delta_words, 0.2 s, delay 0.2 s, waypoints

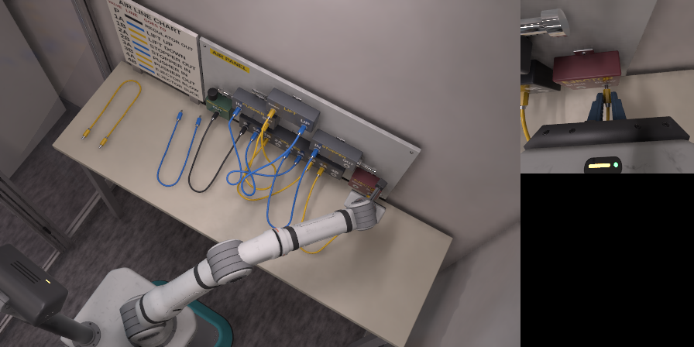R 386 1555 565, 28 83 48, 86 1 -51, 13. Base. Camera 2536, 4 92 39, 100 -4 0

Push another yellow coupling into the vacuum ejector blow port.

R right 6 away 10 tipaway 0 close 13 B501500500
